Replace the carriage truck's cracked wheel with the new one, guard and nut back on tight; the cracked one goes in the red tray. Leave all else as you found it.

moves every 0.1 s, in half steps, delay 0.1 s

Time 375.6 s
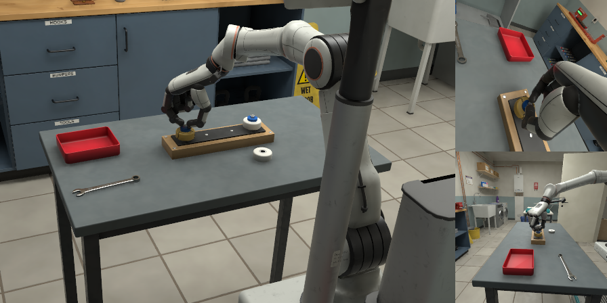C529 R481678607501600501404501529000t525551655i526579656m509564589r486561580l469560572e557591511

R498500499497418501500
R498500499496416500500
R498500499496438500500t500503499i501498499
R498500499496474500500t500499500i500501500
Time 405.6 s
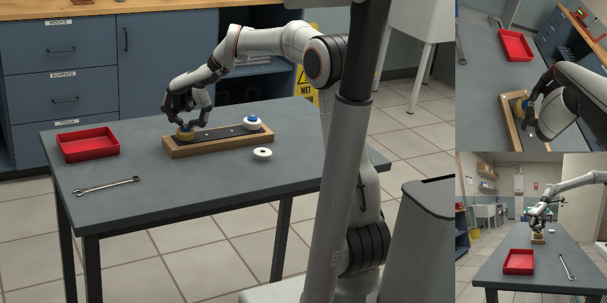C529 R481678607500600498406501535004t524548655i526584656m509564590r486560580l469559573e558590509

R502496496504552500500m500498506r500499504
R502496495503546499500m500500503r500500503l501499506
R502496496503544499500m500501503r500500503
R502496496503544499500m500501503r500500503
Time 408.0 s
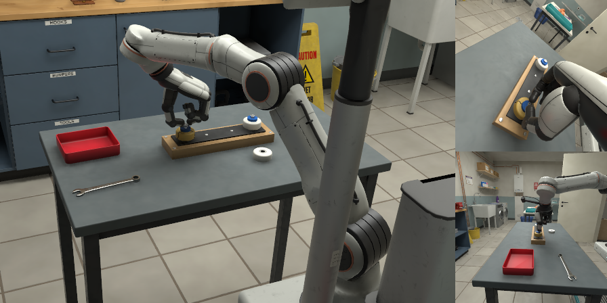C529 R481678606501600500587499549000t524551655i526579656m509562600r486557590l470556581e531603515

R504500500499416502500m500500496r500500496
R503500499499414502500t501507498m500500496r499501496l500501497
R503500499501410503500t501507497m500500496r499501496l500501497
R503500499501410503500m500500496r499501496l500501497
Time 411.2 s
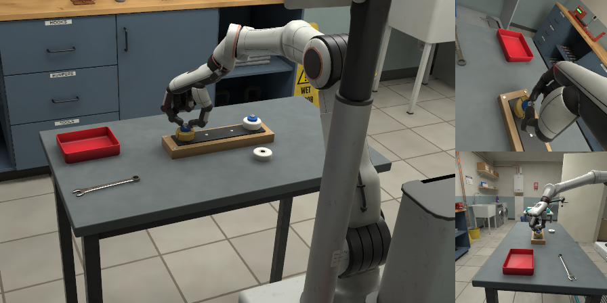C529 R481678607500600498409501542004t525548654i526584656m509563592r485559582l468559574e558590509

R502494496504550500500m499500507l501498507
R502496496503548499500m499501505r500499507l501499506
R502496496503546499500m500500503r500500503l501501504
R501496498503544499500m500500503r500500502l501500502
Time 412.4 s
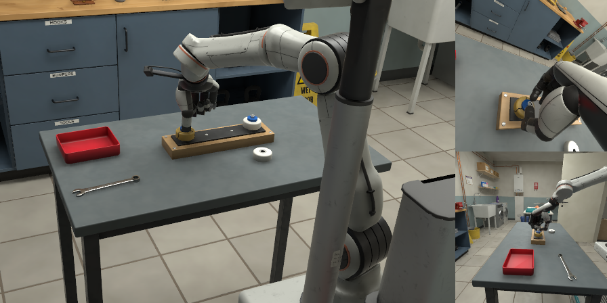C529 R482677606499600499509501600003t525548655i525585656m509561605r486557594l470555584e553587499

R501496498502590496500
R501498498500586496500t500505499i501495500
R500500496499584497500
R500500496499576497500t500505500i501495500
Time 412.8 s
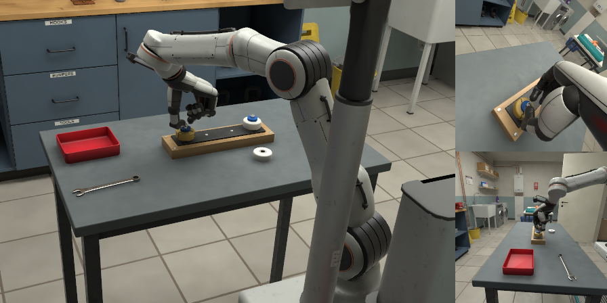C529 R482677606499600501570500572002t525549655i525584657m509561605r486557594l470555584e539596509

R501500498499546497500t500499500i500495500
Rt501500499i500499499
Rt501502498i500498498m500501498r500500498l500500499
R503500499498500499500i500498498m500500496r500500496l501501497
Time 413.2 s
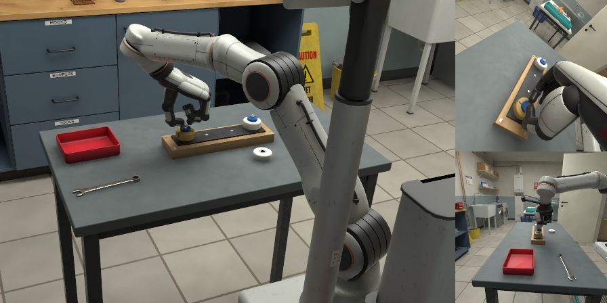C529 R481677606500600501590500543000t524551655i526579657m509561605r486557594l470555584e530604517

Rt500504499i500497499m500500495r500500496l501501496
R503498499500496500500i500496499m500500495r500500496l501501496
R504498500500468500500t501505498m500500495r500500496l500501497
R504500500500436500500t501506498i501495498m500500496r500501496l500501497
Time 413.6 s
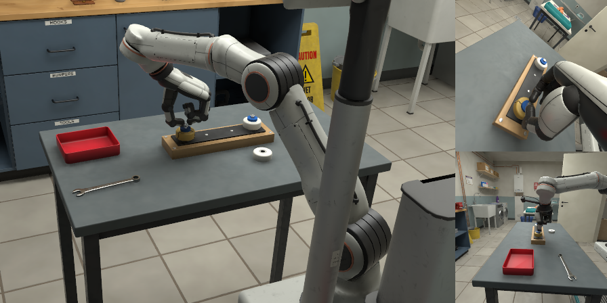C529 R481677605500600500590500544000t524551655i526579656m509562600r486557589l470556580e530605517

R504500500499420502500t501506497m500500496r500501496l501501497
R504500502499416502500i501495498m500500496r500501496l501501497
R504500502499414502500m500500496r500501496l500501497
R503500499501412503500t501507497m500500496r500501496l500501497
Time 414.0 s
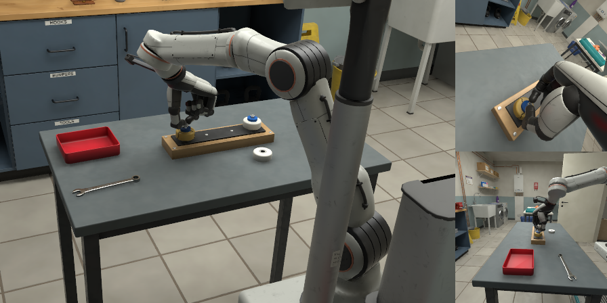C529 R482677606501600499554500584000t524551655i526579656m509562595r486558584l470558576e542593506

R503500499501432503500t500503499i500497499m500500499r500500499l500500499
R503500497501468503500t499500500i500499500m500500502r500499502l501499502
R503500497501514503500t500499500i500501500
R502500495502560501500t500497500i500502500m500500502r500500502
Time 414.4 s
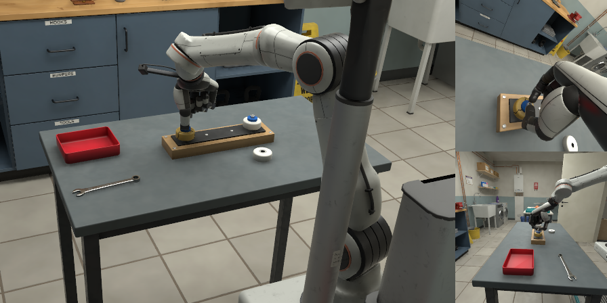C529 R482677607501600499509501600000t524551655i526579656m509562592r486558582l469558574e552588500

R500500496502584501500i500503500
R499498497501588498500
R501498498499586497500t500507500m500500511r500499510l500498509
R499500497499584497500t500507500
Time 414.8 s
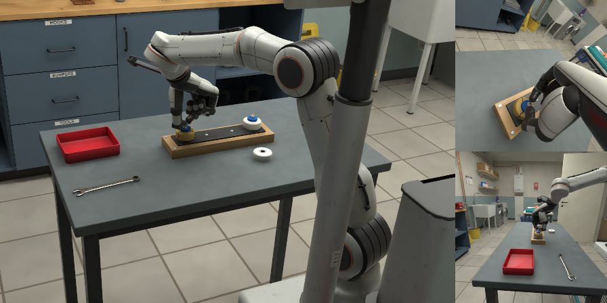C529 R482677606499600500558501581002t524548655i526582656m509562594r486558584l470558576e542593507

R500502496499574497500t500506500
R501502498499542497500t501502498i500499500r499500501l500500501
Rt501503498i500497499m500500497r500501497l501500497
R504500500498504499500t502504497i501495498m500500495r500500496
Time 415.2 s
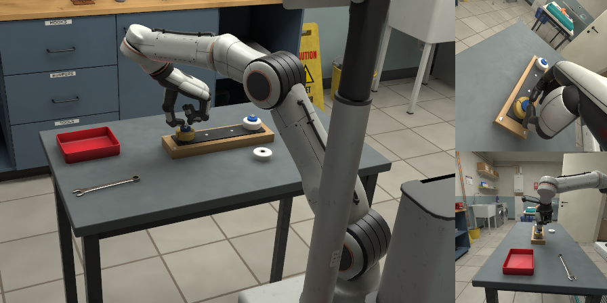C529 R481677605500600501590500544000t523553655i526582656m509562605r486557594l470556585e530604516

Rt501505497r500500496l501501496
R504498500500500500500t501506497i501495498m500500495r500500496l501501496
Rm500500496r500500496
Rm500500496r500501496l501501497
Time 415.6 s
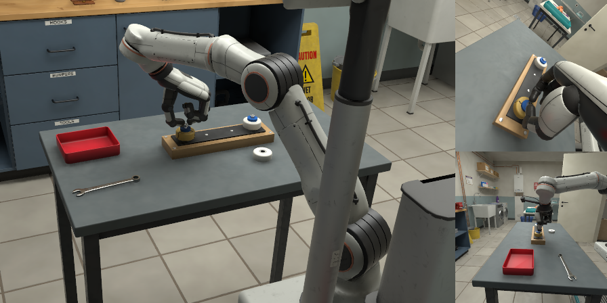C529 R481677605500600500591500542000t524552655i527580656m509562599r486557589l470556580e530605517

R504498502500492500500i500496498m500500496r500501496l500501497
R504498502500462500500m500500496r500501496l500501497
R505498502500434500500m500500496r499501496l500501497
R506498501499420502500m500501496r499501497l500501497
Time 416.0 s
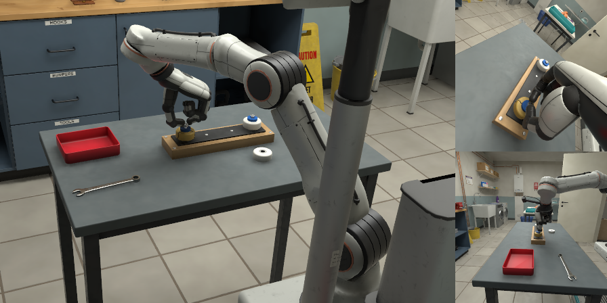C529 R481677606501600500585500553000t523552655i526580656m509562593r486558584l470558576e532602514

R504498502499416502500
R504500502501414503500m500502498r500502498l500501498
R504500502501410503500
R504500502501410503500
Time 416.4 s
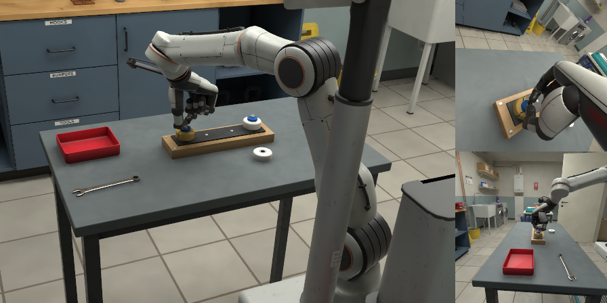C529 R482677606501600499537501593000t524552655i526580655m509563589r486559580l469559573e546591504

R502500501500422504500
R502500501500434504500
R502500501500442504500
R502500501501448503500
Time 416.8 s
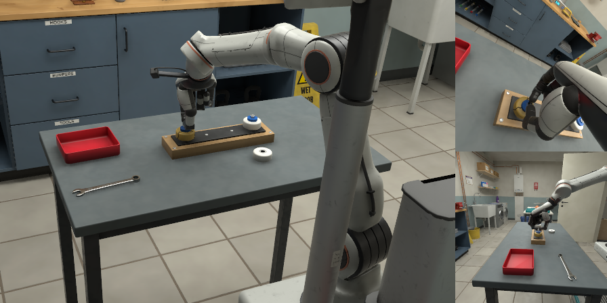C529 R482677607502600499479502598000t524552655i526580655m509564589r486560580l469560572e556586498

R502500501501454503500
R502500501501456503500
R502500501500456504500
R500500500498454504500
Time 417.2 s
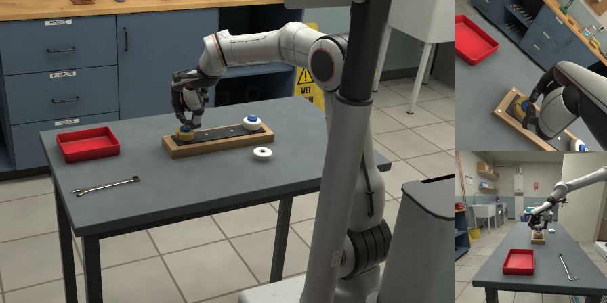C529 R482677607502600500444501583000t524552655i526580655m509564589r486560580l469560572e559586499

R500500500499452502500
R500500500499450502500
R500500500499446502500
R500500500498440504500
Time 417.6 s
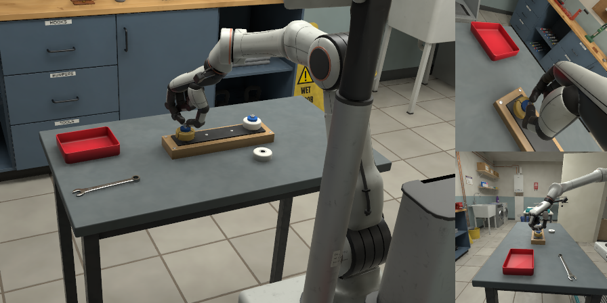C529 R481677607501600500418501557000t524552655i526580655m509564589r486560580l469560572e559588504

R498502499497434503500
R498502499497428501500
R498500499497420501500
R498500499497418501500
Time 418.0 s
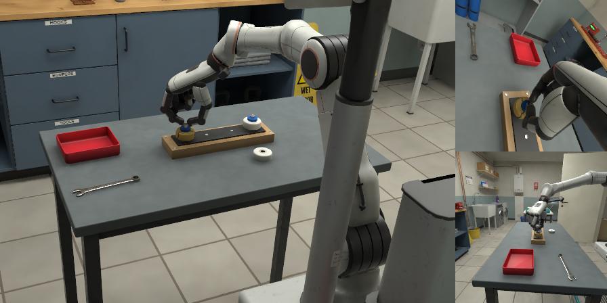C529 R481677607501600501401501511000t524552655i526580656m509564589r486560580l469560572e556593516

R499500497496420500500
R499500497496422500500
R497498497496436500500
R499490497496468498500
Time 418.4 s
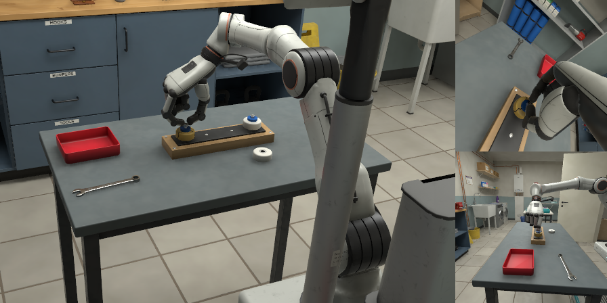C529 R480677607500600502409501459000t524553655i526580656m509564589r486560580l469560572e549606532

R501484498496490498500
R501480498
R501484498
hold
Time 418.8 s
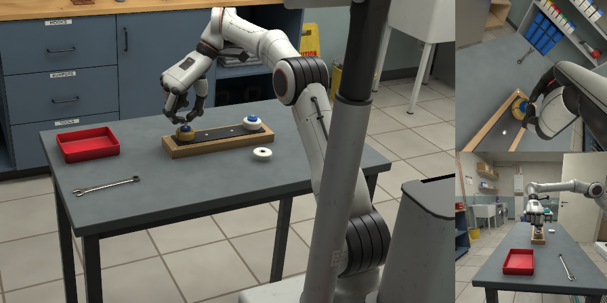C529 R480674607500600500420500440000t524553655i526581656m509564589r486560580l469560572e547612537

hold
R501498498
hold
hold
R501498498
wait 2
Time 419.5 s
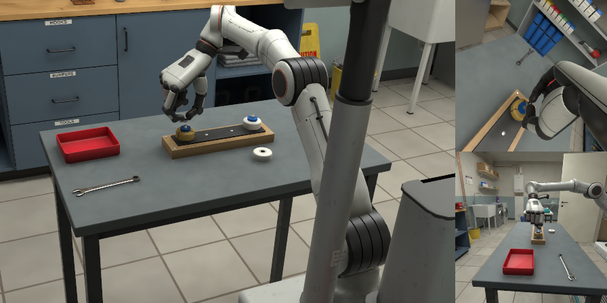C529 R480673607500600500420500440000t524553655i526581656m509564589r486560580l469560572e546612537

hold
R506496501500510500500
R514496504500522500500
R524496506500540500500
R531498509502558501500
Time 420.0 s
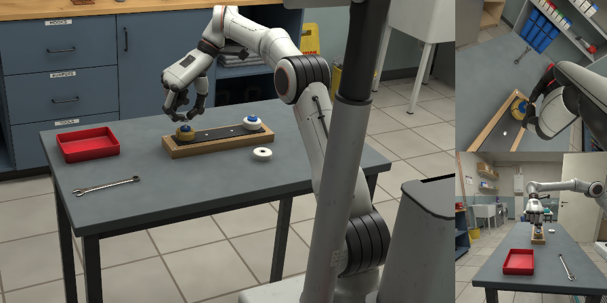C529 R481673607501600499416500446000t524553655i526581656m509564589r486560580l469560572e548610536

R540496513502576501500
R546494516504588502500
R546494516504588502500
R546496516504588502500
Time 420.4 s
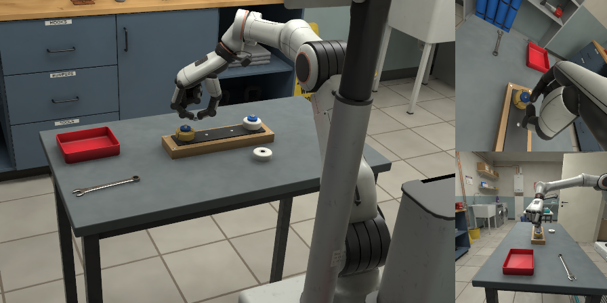C529 R488673611501600498400501497000t524553655i526581656m509564589r486560580l469560572e557596522

R543498517504580500500
R537502514504574500500
R532514512504564500500
R527530508505554498500
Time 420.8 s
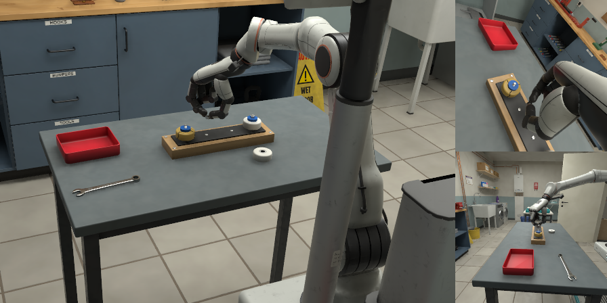C529 R496673614500600498413501549000t524553654i526581656m509564589r486560580l469560572e563588507

R516546503505532498500
R506556501
R503544499503502499500
R502524496t500505498i501497499r500501500
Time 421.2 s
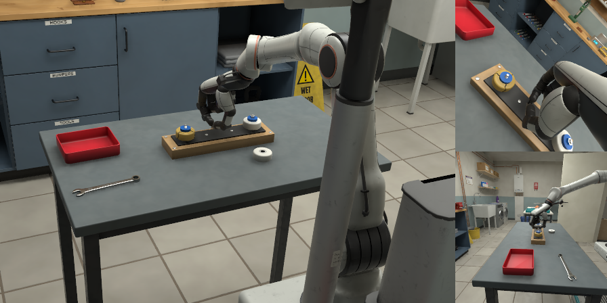C529 R501683616500600499434500575000t524553654i526581656m509564589r486560580l469560572e563587504

R502508496t500502499i500499499
Rt500499500i500501500r500499500
Rt500498500r500499500
Rt500497500i500502500
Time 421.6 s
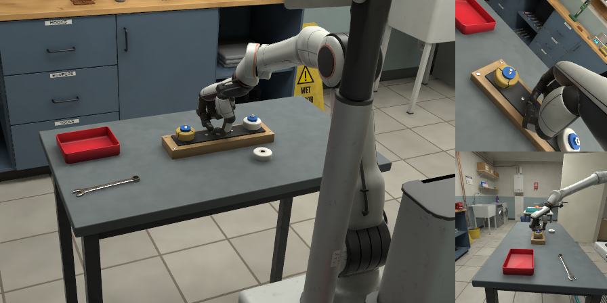C529 R501687616500600500434500575000t524553654i526581656m509564589r486560580l469560572e563587504

R501498498t500496500i499503500m500500501r500500501l500500501
Rt500494500i499506500m500499507r500499503l500499502
Rm500499508r500498509l501497507
Rm499500508r500498507l502496506
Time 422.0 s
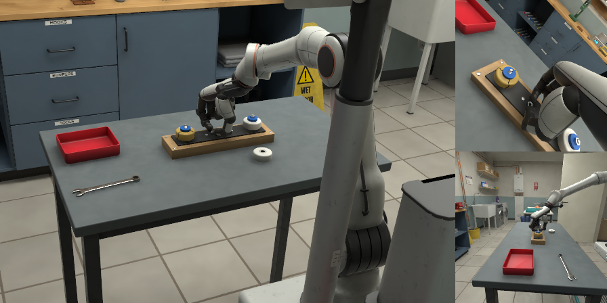C529 R501687616500600500434500575005t524548655i525585656m509564591r486559581l469559573e563587504

Rm499500508l501498507
Rm500500503r499500503l500499505
Rm500500503l500501504
Rm500500503r500500503l500500503
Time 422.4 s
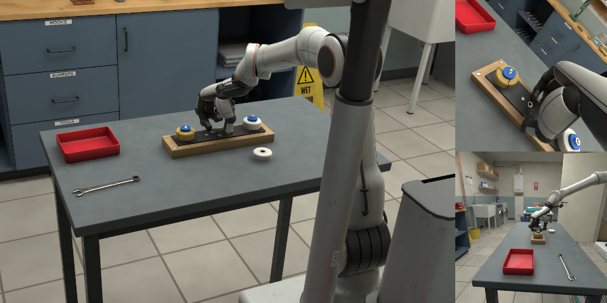C529 R501687616500600500434500575009t524545655i525588656m509563601r486557589l470555581e563587504

Rr500500503
Rr500500503
R501494498t500497500i499503500m500499502
R501478498t500493500i499507500l501500500
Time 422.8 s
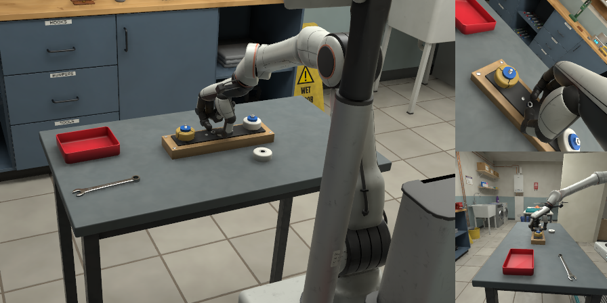C529 R501687616500600500434500575009t524545655i525588656m509562604r486557593l469555584e563587504

R501458498
R493444495
R479440489
R453454477
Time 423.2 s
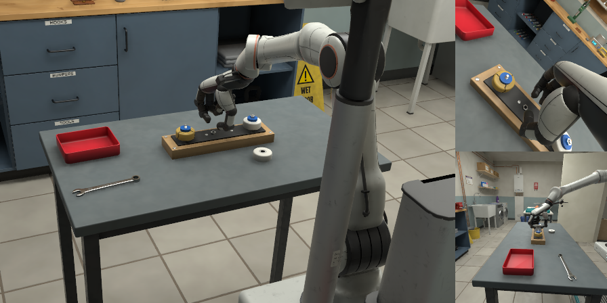C529 R500679616500600500434500575018t524538654i524595656m509561605r486557593l470556585e564586502

R431476468
R422496464
R431510468
R459524478
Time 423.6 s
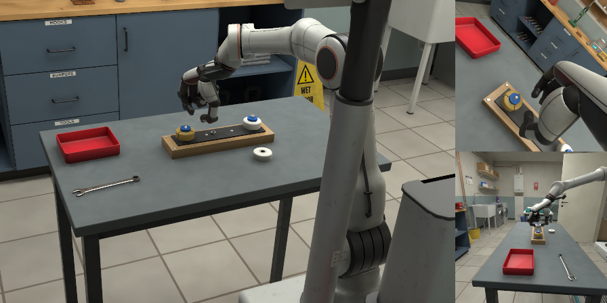C529 R487673610500600500434500575019t524538655i524595656m509561605r486557593l470556585e561586500

R487532490
R501528498
R503518499
R503508499
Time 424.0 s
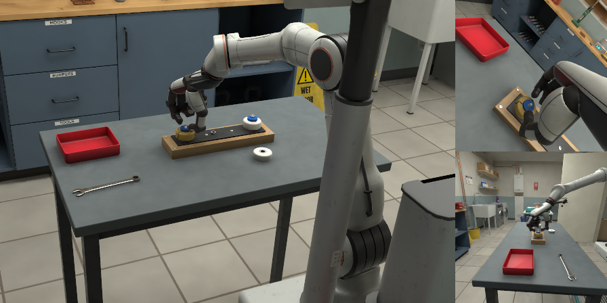C529 R481679607500600500434501575019t524538655i524595656m509561605r486557593l470556585e559587501

hold
hold
Rt500506500i500498500
Rt500508500i500496500
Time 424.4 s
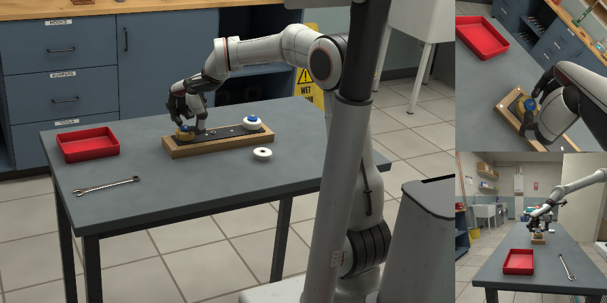C529 R481681607500600500434500575019t524538655i524595656m509561605r486557593l470556585e559587501

Ri500496500
Rt500499500i500496500
Rt500496500i500496501
Ri500495501
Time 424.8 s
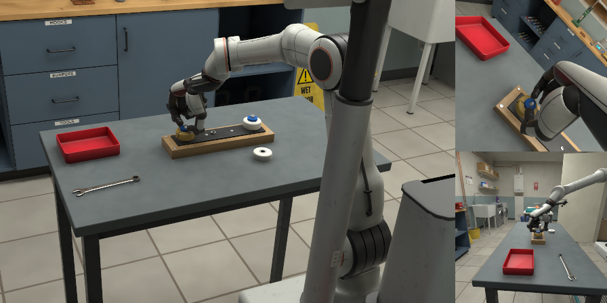C529 R481681607500600500434500575011t524544655i524591656m509561605r486557593l470556585e559587501

Ri500495500
Ri501494500
Ri501494500
Rt501504499i501498499
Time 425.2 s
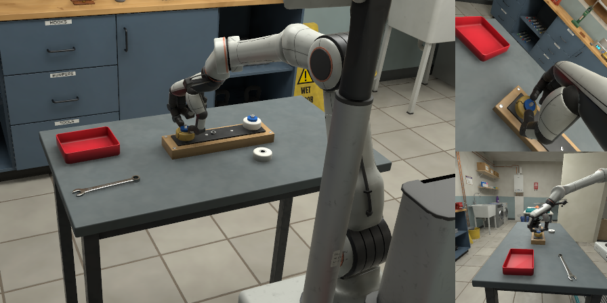C529 R481681607500600500434500575013t524540655i525587657m509561605r486557593l470556585e559587501

Rt501506498i501497497m500500497r500500497l500500497
Rt501507498i501496497m500500495r500500496l501500496
Rt500504499i500497498r500500496
Rt500503500m500500495r500500496l501501496
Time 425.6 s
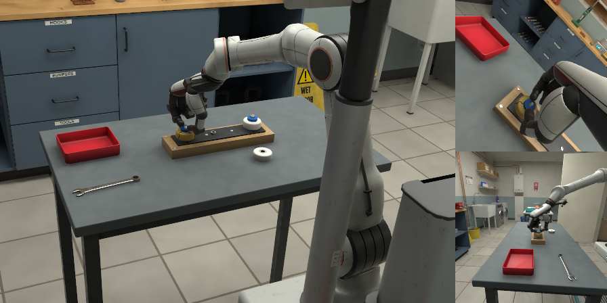C529 R481681607500600500434500575010t524543654i526586656m509561602r486557591l470556582e559587501

Rm500500496r500500496
Rm500500496r500501496l500501497
Rt501503499m500501497l500501498
R503498499
